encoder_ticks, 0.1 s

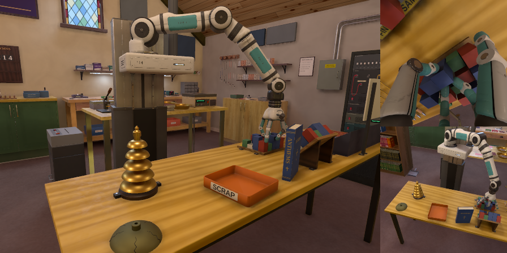R joints -63 74 67 0 38 -129, 349 566 792, 0 0 -100, -98 -21 0, 36, tips 0 -28 146, 89 -29 145, 16 20 144, -11 21 144, -95 -31 143. Torso joints 813. Camera 1189 -280 1055, -89 42 -19, 42 91 2
1333,2892,2816,2049,2480,578,36,0,-28,146,89,-29,145,16,20,144,-11,21,144,-95,-31,143,813

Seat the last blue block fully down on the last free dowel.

1333,2877,2829,2050,2482,577,35,0,-28,146,89,-29,145,15,19,144,-11,21,144,-95,-31,143,813
